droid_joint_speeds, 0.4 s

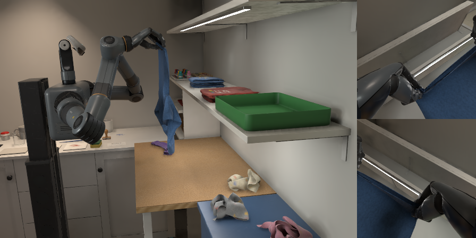R joints 34 73 18 141 48 -64 51, 482 -219 1466, 85 22 -49, 47 10 87, 0, tips 15 39 124, 24 50 125, 6 50 126, -13 47 121. L joints 71 34 -24 134 12 -92 50, 490 31 1469, 85 -23 -48, -46 13 -88, 0, tips 16 -36 124, 24 -51 125, 6 -52 126, -13 -48 121. Torso joints 682. Base. Camera 350 -1631 1463, 13 97 -22, 99 -15 -4

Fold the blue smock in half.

[0.02, 0.01, -0.01, -0.01, -0.01, 0.01, -0.01, 1.00, 0.000, 0.000, 0.000, 0.000, 0.000, 0.000, 0.000, 0.000, 0.000, 0.000, 0.000, 0.000, 0.00, 0.00, 0.00, 0.00, 0.00, 0.00, 0.00, 1.00, 0.000, 0.000, 0.000, 0.000, 0.000, 0.000, 0.000, 0.000, 0.000, 0.000, 0.000, 0.000, 0.000, 0.000, 0.000, 0.000]
